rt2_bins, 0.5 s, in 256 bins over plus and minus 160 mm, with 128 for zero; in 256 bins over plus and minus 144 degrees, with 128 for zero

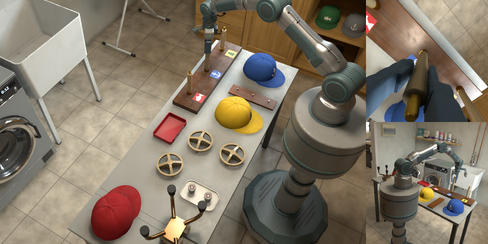R 741 -39 190, -1 0 -100, 67 -74 -1, 24. Base. Camera -143 1102 1422, 41 -44 -80, -73 -68 0

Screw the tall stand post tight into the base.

0 125 126 128 128 128 105 255 128 128 128
